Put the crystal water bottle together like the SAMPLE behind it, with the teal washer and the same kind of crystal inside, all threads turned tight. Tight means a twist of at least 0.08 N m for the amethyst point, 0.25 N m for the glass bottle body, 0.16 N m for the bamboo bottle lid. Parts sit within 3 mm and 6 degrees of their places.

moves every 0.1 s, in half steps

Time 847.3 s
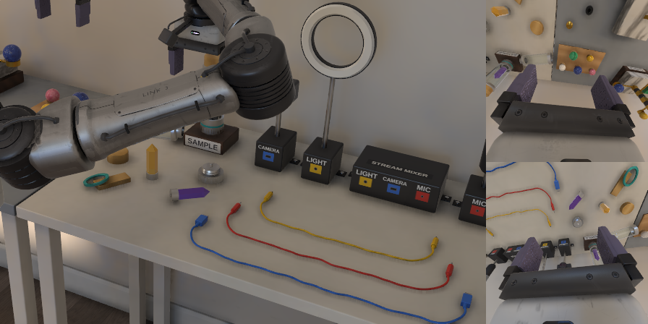C528 R487624580500600500408500540094e512591504 L406619642500600500408500540094e327586627

hold
B500501497
B500502489
B500504477
B500507465
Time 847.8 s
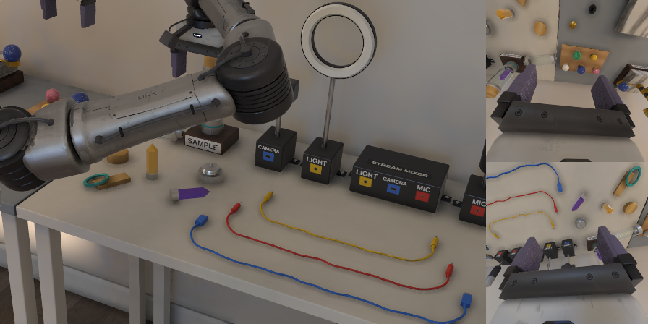C528 R489624575500600500410500544094e511591499 L411619641500600500410500544094e330586629

B500509454
B499511445
B499512437
B498514430
B497514424
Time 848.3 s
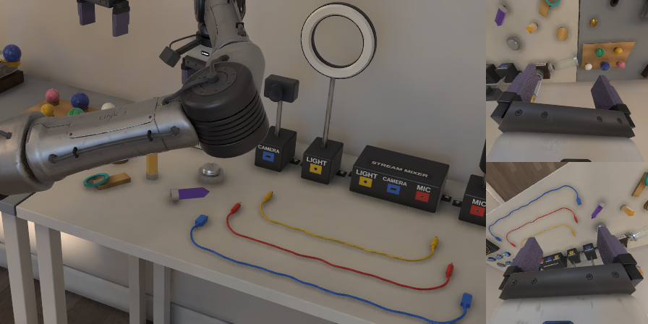C528 R495624552500600500420500560094e501591472 L431619632500600500420500560094e350586636

B497515420
B496514418
B495513419
B494512421
B494511424
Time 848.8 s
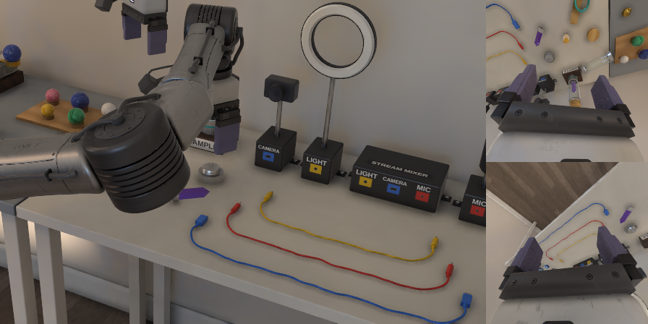C528 R493624511500600500444500583094e477591436 L458619606500600500444500583094e380586636

B494510429
B495509436
B495507444
B495505454
B496504464
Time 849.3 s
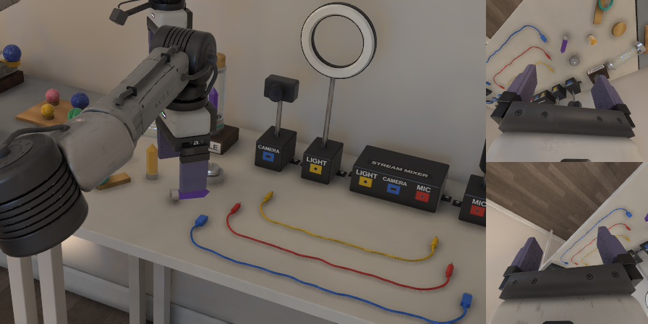C528 R485624483500600500462500592094e452591412 L470619584500600500462500593094e402586629

B498503476
B499501488
hold
hold
hold
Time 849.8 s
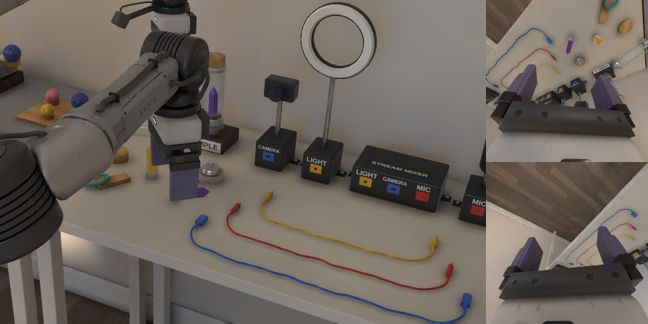C528 R483624479500600500465500594094e446591408 L472619581500600500465500594094e406586627

hold
hold
hold
L506516508500508500500
L512536520500518500481
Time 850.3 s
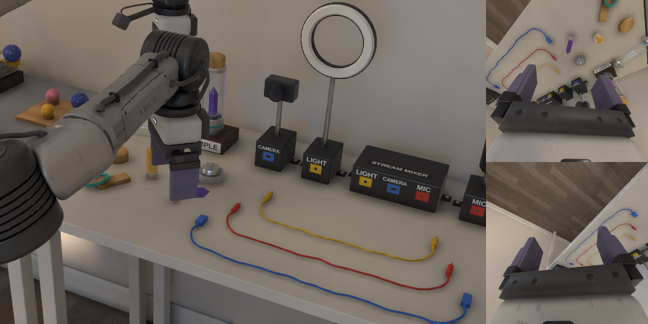C528 R484624479500600500465500594094e446591408 L473622582500600500469500595094e406587627

L519560534500528500500
L525576541500538500500
L529588547500544500500
L531592547500546500500e506552514
L531594549500546500500e508550510
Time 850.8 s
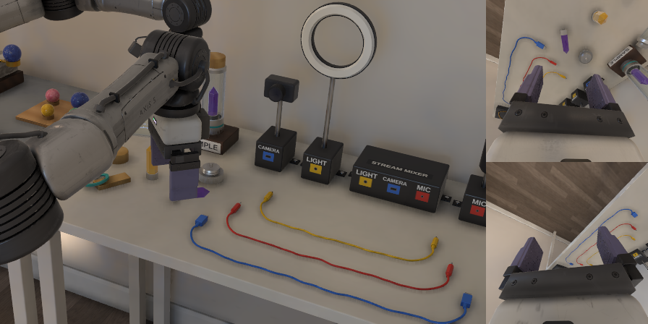C528 R483624479500600500465500594094e446591408 L479640592500600500500500600075e408600632

L531594551500546500500e508552508
L531594551500546498500
L533594551500546498500
L533594549500546500500
L531594547502546500500
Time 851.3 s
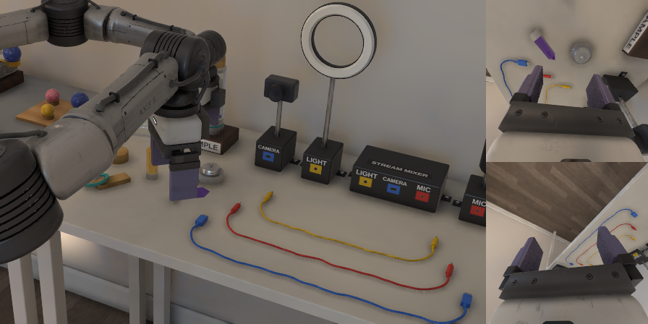C528 R483624479500600500465500594094e446591408 L488668607499600499545501589075e410615632

L529594545502544498500
L527590541500538498500e516548482
L519574528500526500500
L512556516500516500500
L506530506500508498500
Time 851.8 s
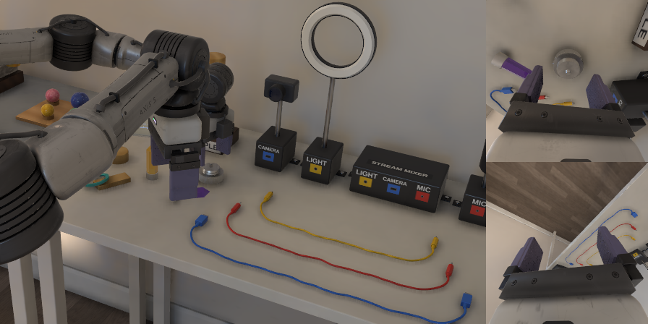C528 R484624479500600500465500594094e446591408 L493687615499600500566501575075e414627628

L502510502
hold
hold
L502520500
L502542500
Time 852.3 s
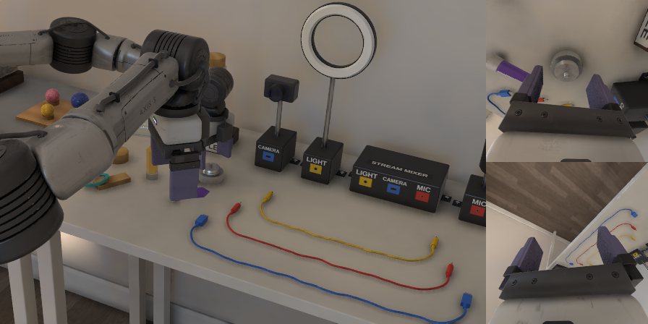C528 R484624479500600500465500594094e446591408 L493690615500600500566500575075e414628628

L502550498
L500540498
L500530500
L500522502
L500512500
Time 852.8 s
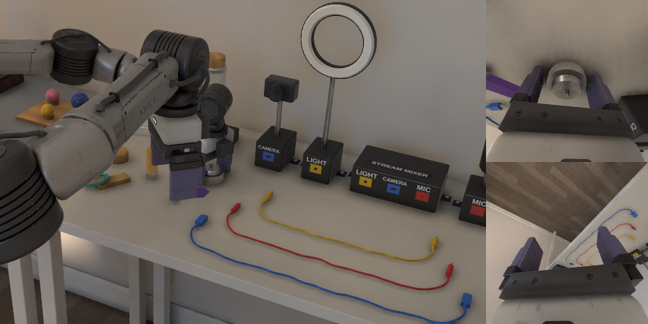C528 R483624479500600500465500594094e446591408 L493699615500600500566500575075e414634626

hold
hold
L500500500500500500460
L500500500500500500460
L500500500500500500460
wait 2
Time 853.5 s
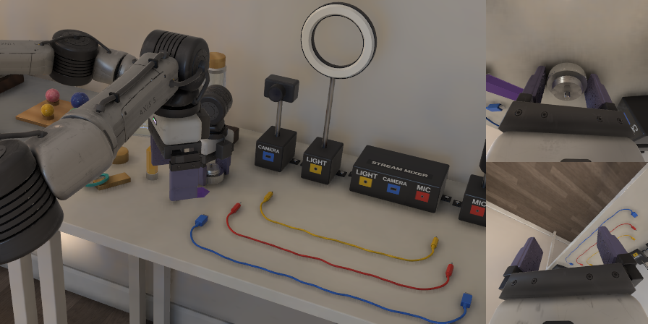C528 R483624479500600500465500594094e446591408 L493699615500600500566500575066e414635626

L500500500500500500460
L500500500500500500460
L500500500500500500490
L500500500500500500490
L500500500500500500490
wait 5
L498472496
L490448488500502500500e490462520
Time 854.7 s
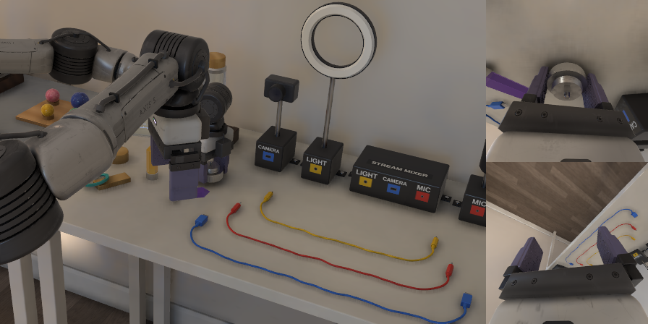C528 R483624479500600500465500594094e446591408 L493696614500600500566500575058e414634626

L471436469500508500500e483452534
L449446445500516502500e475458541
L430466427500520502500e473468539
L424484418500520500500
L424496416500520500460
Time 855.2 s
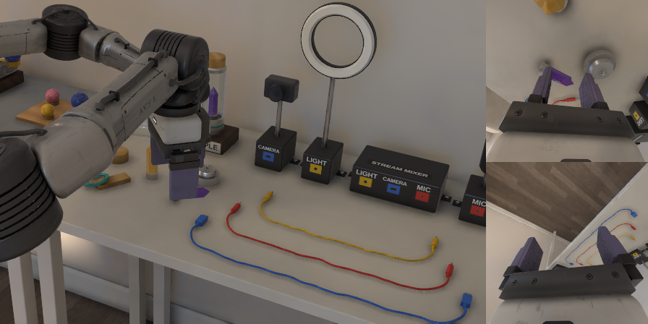C528 R483624479500600500465500594094e446590408 L478686597501600500577499564048e408624635

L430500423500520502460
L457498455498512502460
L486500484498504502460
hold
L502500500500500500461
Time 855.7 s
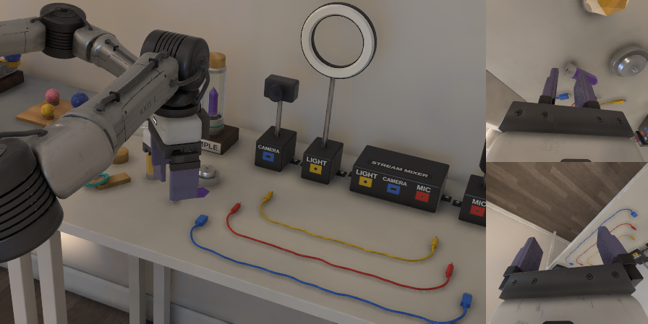C528 R484624479500600500465500594094e446590408 L471686590500600500581500559025e406624637

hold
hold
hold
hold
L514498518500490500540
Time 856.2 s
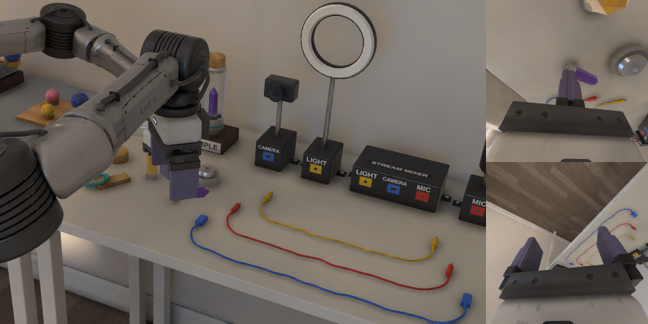C528 R483624479500600500465500594094e446590408 L471686590500600500581500559000e406624637

L533496537500480500540
L551492557500470500540
L561492569500464500540
L566496573500460500540
L561502571500460500540
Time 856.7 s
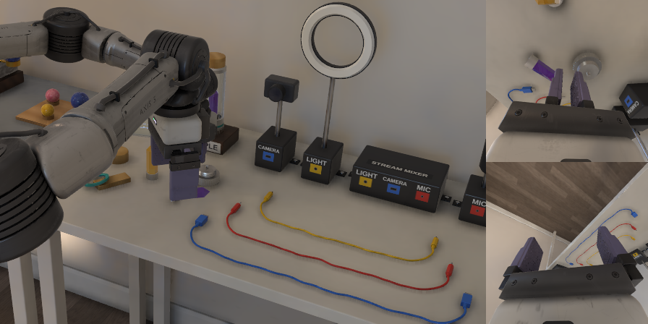C528 R483624479500600500465500594094e446590408 L485684606499600499559501580022e409625634

L547514555502470500540e521506472
L531522533502482498540
L514518514502492498540
L504510506
hold
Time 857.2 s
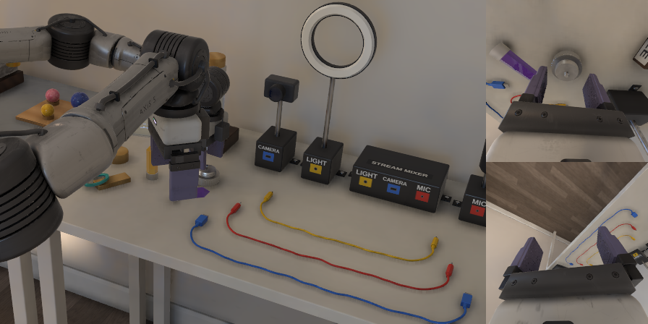C528 R483624479500600500465500594094e446590408 L491688612500600500549500587062e412627630

L500500500500500500500
hold
L500504498
L502522498
L504540498
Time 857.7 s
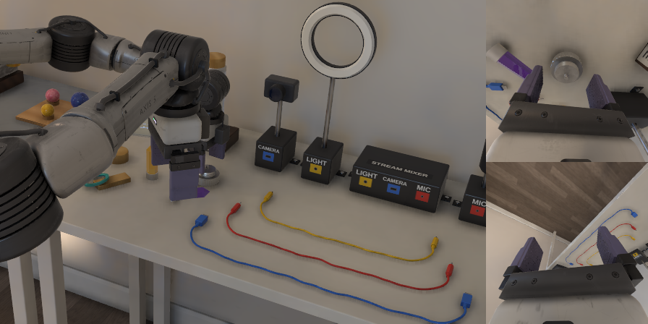C528 R484624479500600500465500594094e446590408 L491691612500600500549500587075e413628629

L502544496
L500540498
L500530500
L500522502
hold
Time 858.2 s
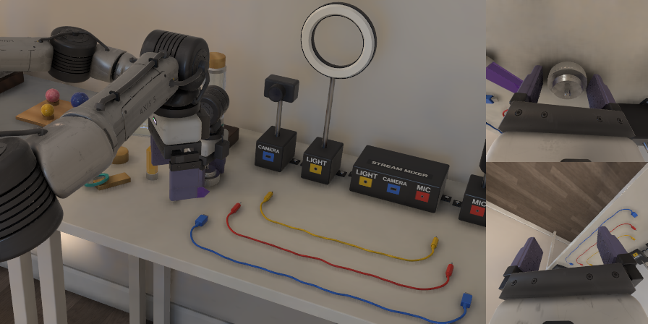C528 R483624479500600500465500594094e446590408 L491699612500600500549500587075e413633627

L500504500
hold
L502500500500500500460
L500500500500500500460
L500500500500500500460
L500500500500500500460
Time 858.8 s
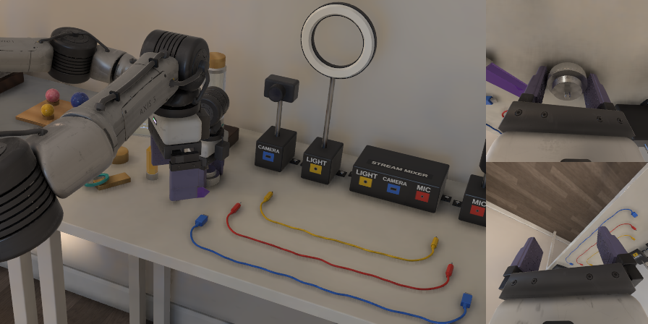C528 R483624479500600500465500594094e446590408 L491699612500600500549500587063e413634627

L500500500500500500460
L500500500500500500490
L500500500500500500490
L500500500500500500490
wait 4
L498474496
L490448490500504500500
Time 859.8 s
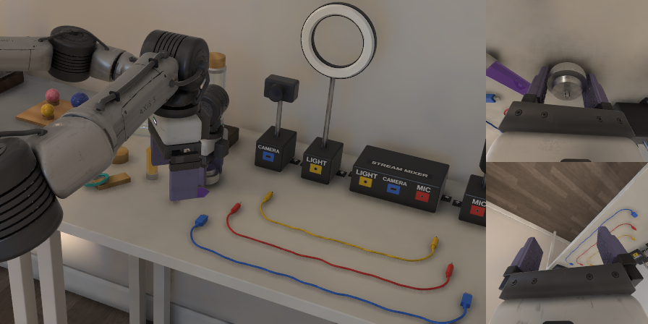C528 R483624479500600500465500594094e446590408 L491696611500600500549500587058e413633628

L473436471500512500500e485456530
L451446449500520500500e479456536
L435464429500528500500
L426480420498530502500
L426492418498532502500
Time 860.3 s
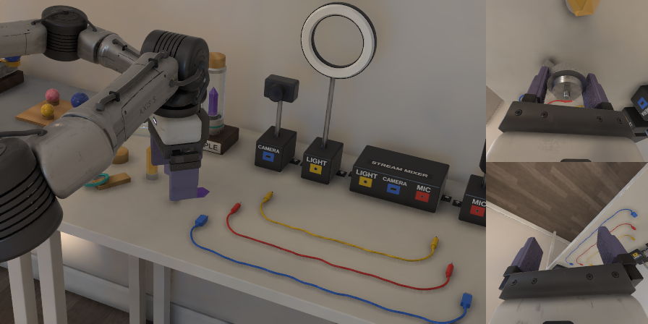C528 R483624479500600500465500594094e446590408 L476686596500600500567500574058e408624636

L426494420498532500500
L426496418500532500500e496488506
L426498418500532502500
L424498418500532502500
L426498420498530500500
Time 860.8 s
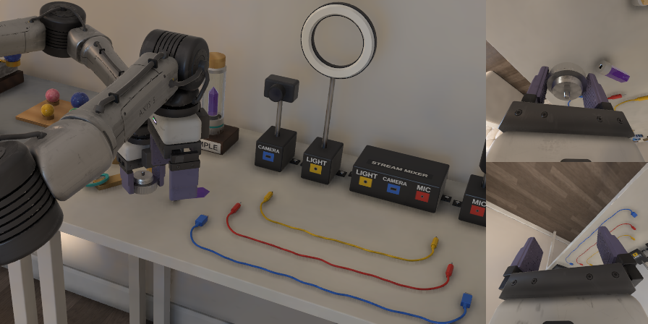C528 R483623479500600500465500594094e446591408 L457685574500600500585499552058e407623637

L432510425498528500500
L443524435500526502500
L457540453500518502500
L473548469500512500500e510524486
L488546486e506520490
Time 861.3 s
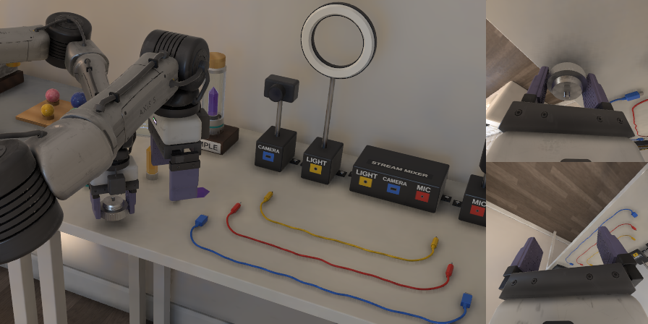C528 R483623479500600500465500594094e446591408 L445694561500600500593500537058e410627633

L496536496
L500528500
L500514500
L502508500
hold
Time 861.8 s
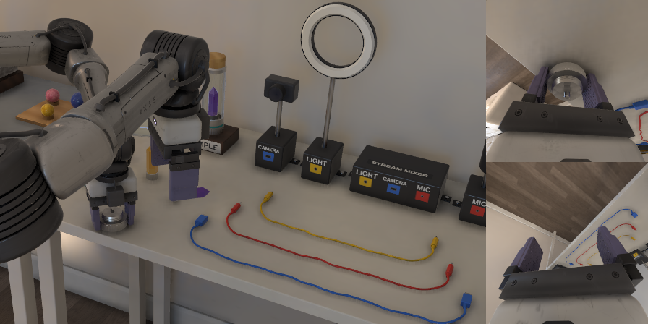C528 R483624479500600500465500594094e446591408 L445699561500600500593500537058e410631632

hold
hold
L500500500500500500511
hold
hold
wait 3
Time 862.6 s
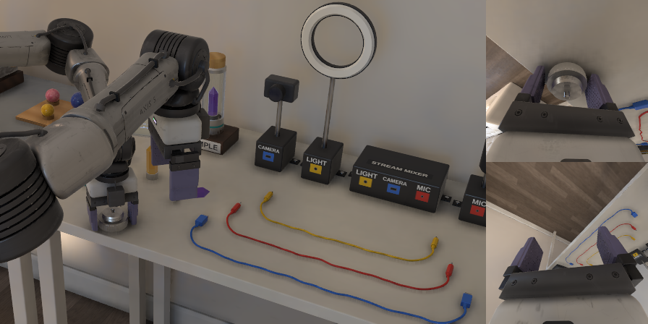C528 R483624479500600500465500594094e446591408 L446699561500600500593500537069e410631632

L498486502500500500505
L496462506498498500500
L490444522496486498500
L477440548492470496500
L464450573486456494500
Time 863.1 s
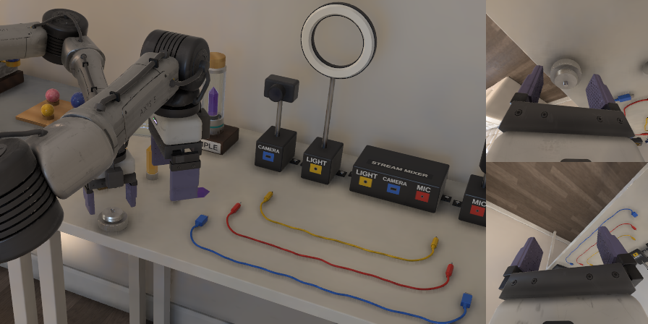C528 R484624479500600500465500594094e446591408 L443689566502600497589500546074e405626638

L458466587484446490500e402486590
L456480593484442488500
L456488593486440488500
L458494593488442486500
L458498591490444484500
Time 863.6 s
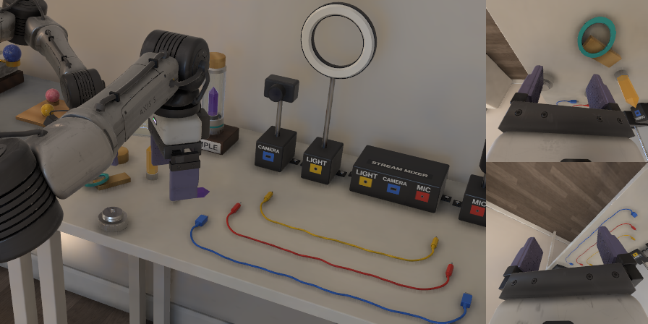C528 R484624479500600500465500594094e446590408 L432684590517598488554501584074e376625660

L466506577492452486500
L475520553496466492500
L489522528498482496500
L496514510500494498500
hold
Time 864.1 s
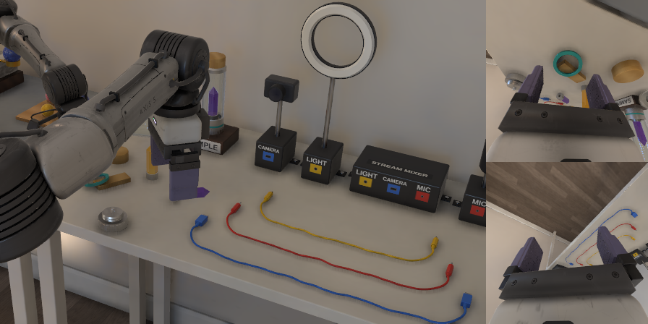C528 R483624479500600500465500594094e446590408 L426687602527596490530502595074e359628666

hold
L508520500500500502500e514502496
L514540498
L516546496
L512538496
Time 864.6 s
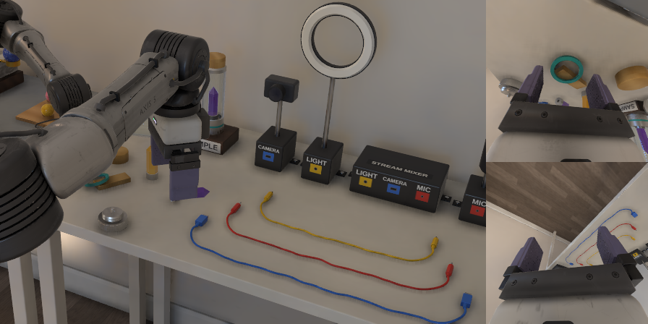C528 R484624479500600500465500594094e446590408 L428693602527596490530502595074e362630665

L508528498
L504522498
hold
L502504500
hold
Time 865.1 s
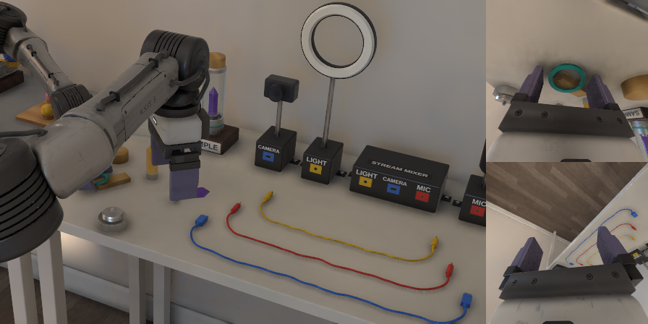C528 R483624479500600500465500594094e446590408 L430698601527596490530502595074e363633664

L500500500500500500460
L500500500500500500460
L500500500500500500460
L500500500500500500460
L500500500500500500460
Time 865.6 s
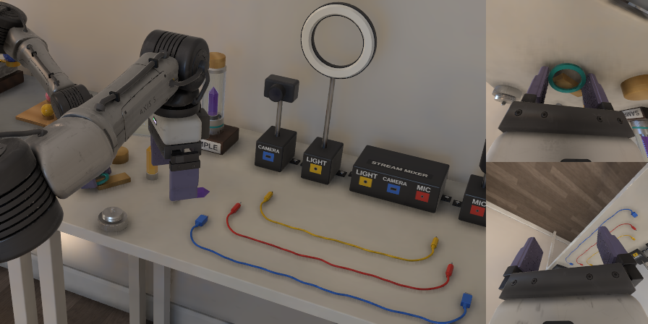C528 R483624479500600500465500594094e446590408 L430698601527596490530502595058e364633664

L500500500500500500490
L500500500500500500490
L500500500500500500490
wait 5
L502480492502500502500
L508462478502498506500
L519454454502494510500
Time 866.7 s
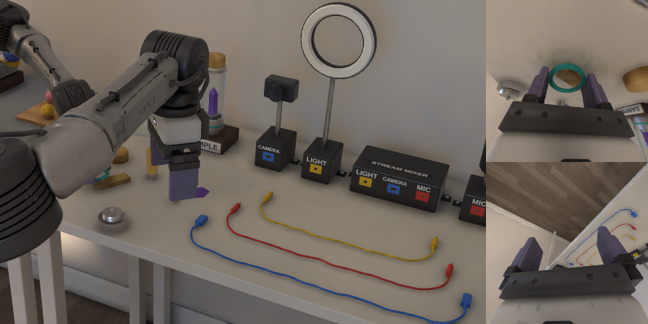C528 R483624479500600500465500594094e446590408 L430693598524597491529501596057e366631663

L529458433504492512500e589482464
L534464419506492516500e605480454
L536470413504492516500e611482438
L534474411504490518500e605486434
L532476413504490516500e595488430
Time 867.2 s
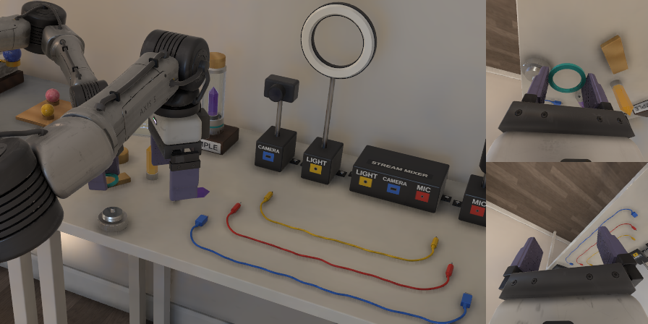C528 R484624479500600500465500594094e446590408 L439685577510599497521501598057e392627650

L532482417504492516500e585492428
L530488421504492516500e576492426
L523504442502494512500
L515516464500496506500
L506514484500498502500
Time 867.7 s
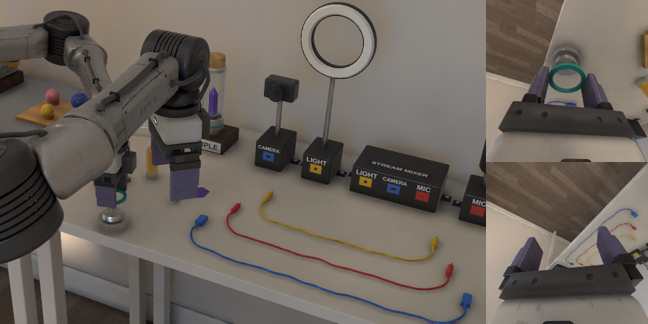C528 R484624479500600500465500594094e446591408 L446685562500600500515500599057e409627635

hold
hold
hold
L500518500
L500536500
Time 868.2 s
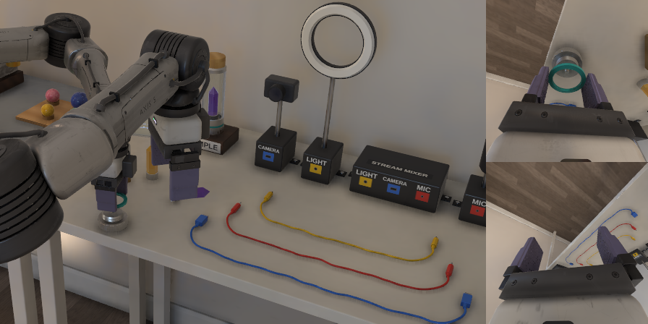C528 R484624479500600500465500594094e446591408 L446687561500600500515500599057e409628634

L498536500
L500524500
L500518502
L500514502
L500510500
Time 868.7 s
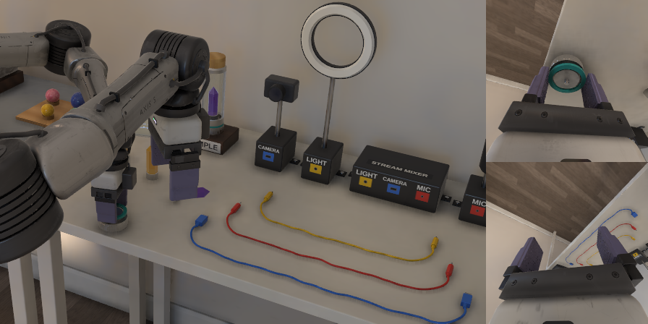C528 R484624479500600500465500594094e446591408 L445693561500600500515500599057e409632633

L500508500
L500510500
L500510500500500502512
L500506500
L500502500500500500500
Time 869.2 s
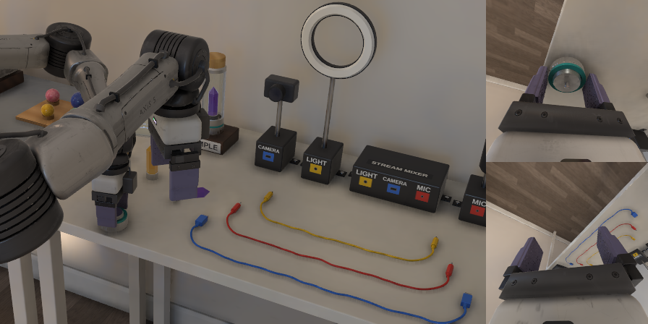C528 R483624479500600500465500594094e446591408 L446695561500600500515500599066e409633633

hold
hold
hold
R486516514496516510480 L504474502500498502500
R473536529494532520500 L512448510500496504468
R463552545495546530500 L537438531502488510500
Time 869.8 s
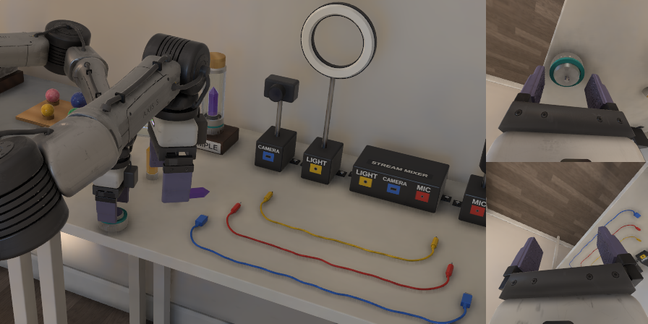C528 R481627482493600498475500597094e448591410 L446690562499600500514500599069e409631633

R457558553497556536500e527504531 L559448549502480520500
R453560557499558540500e525508527 L575466558501474526500
R453560557503558540500 L581482564501470528500
R453560557509558538500 L583494566501470528500
R455558557513556536500 L581498564499472526500
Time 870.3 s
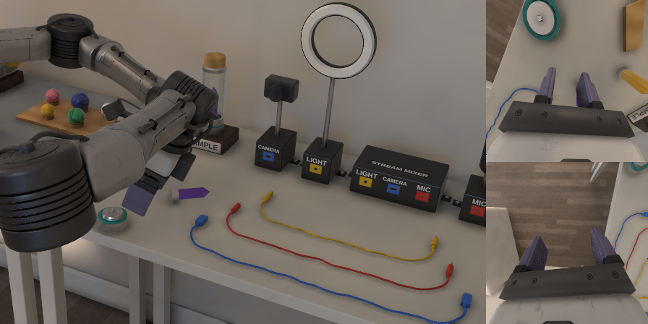C528 R469643497461592510526500596074e454595417 L465682577477597498491500600037e413627629

R459554555515554532500 L577504560497472526500
R463550553517550530500 L573508554497474524500
R465548551519550528500e500534486 L559516543496480518500
R465550553523550526500e498538482 L541528529498486512500
R465550555526552523500e496542480 L518526516
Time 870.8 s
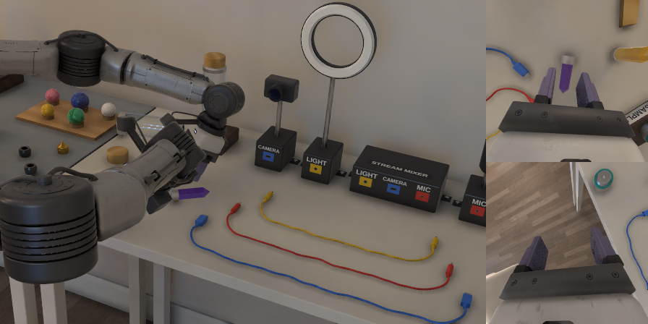C528 R459656511451575544567500574074e456604415 L482685590460591487470501596037e421631614

R465550555528552521500 L506514506
R469548555528550519500
R471548553530550515500 L500502500500500500500
R475548551530550511500 L500500500
R475546549532550509500
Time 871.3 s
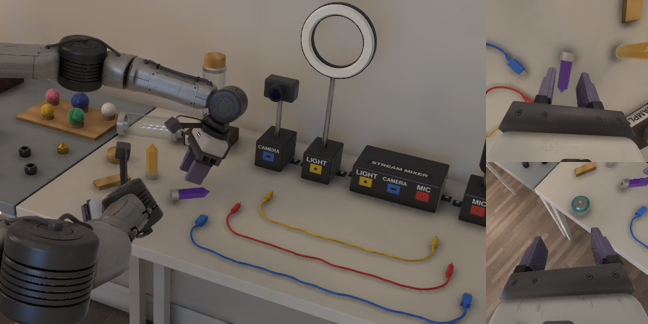C528 R450669525468553579593500537074e455617412 L483686591459590487470500595037e422632612

R475544549532548507500
R475544549532548505500
R477544546532546501500e521570544
R479544544532546497500e517590548
R481552548528542497500
